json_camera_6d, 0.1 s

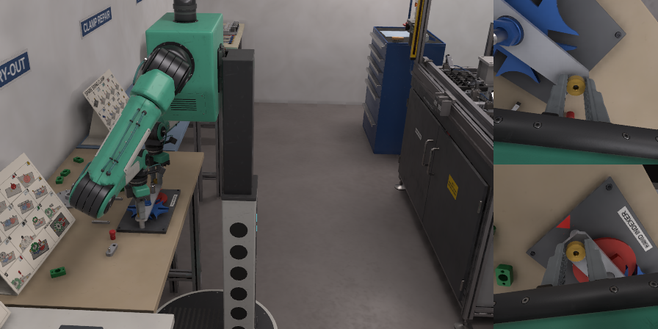R -354 61 2058, -1 90 43, 83 25 -51, 23. L -369 170 1824, 0 90 43, 46 38 -80, 22. Base. Camera 1009, 1 -90 -43
{"right": {"position": [-0.354, 0.061, 2.058], "rotation": [0.563, -0.348, 0.749, 0.826, 0.246, -0.507], "gripper": 0.023}, "left": {"position": [-0.369, 0.170, 1.824], "rotation": [0.890, -0.194, 0.414, 0.457, 0.379, -0.805], "gripper": 0.022}, "base": [0.000, 0.000, 0.000]}

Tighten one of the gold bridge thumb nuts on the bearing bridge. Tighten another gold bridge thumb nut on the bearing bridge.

{"right": {"position": [-0.352, 0.061, 2.060], "rotation": [0.877, -0.210, 0.432, 0.480, 0.379, -0.791], "gripper": 0.000}, "left": {"position": [-0.370, 0.168, 1.826], "rotation": [1.000, 0.003, -0.005, -0.006, 0.431, -0.902], "gripper": 0.000}, "base": [0.000, 0.000, 0.000]}
